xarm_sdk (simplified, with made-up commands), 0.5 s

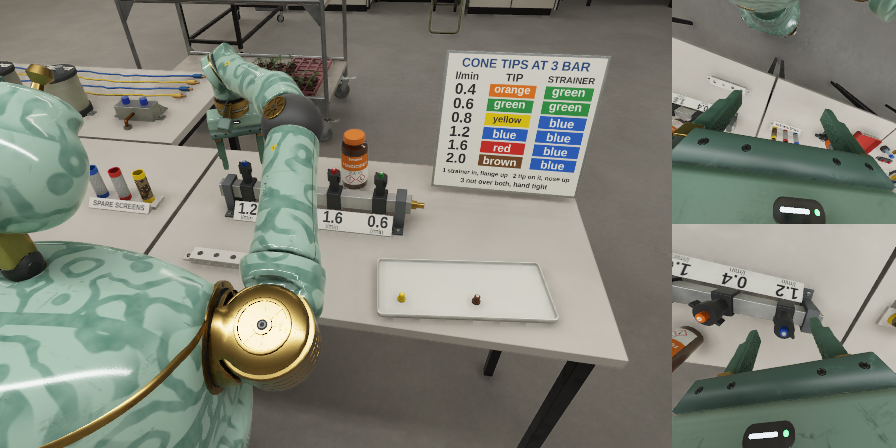R 619 -74 139, 0 0 -100, -29 96 0, 70. L 292 166 372, 1 0 -100, 0 100 0, 110. Base. Camera -195 -344 674, 75 6 -66, 5 -100 -4
right.set_servo_cartesian([618.7, -73.5, 138.7, 179.8, -0.1, -163.2])
right.set_gripper_position(541)
left.set_servo_cartesian([291.6, 165.9, 371.7, 179.7, 0.4, -179.9])
left.set_gripper_position(850)
base.move(0.0, 0.0, 0.0)

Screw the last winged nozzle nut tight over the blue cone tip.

right.set_servo_cartesian([618.3, -72.9, 192.8, 179.8, 0.0, -163.2])
left.set_servo_cartesian([291.4, 165.9, 371.7, 179.7, 0.4, -179.9])
